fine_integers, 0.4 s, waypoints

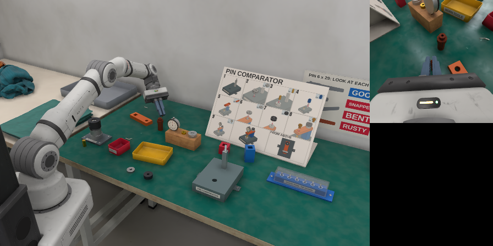R 631 -261 48, -62 -44 -65, -57 82 -1, 5. Camera -673 -610 746, 86 16 -49, 18 -98 0
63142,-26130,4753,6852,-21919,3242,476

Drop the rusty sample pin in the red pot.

57229,-23760,10593,9557,-21730,3700,12
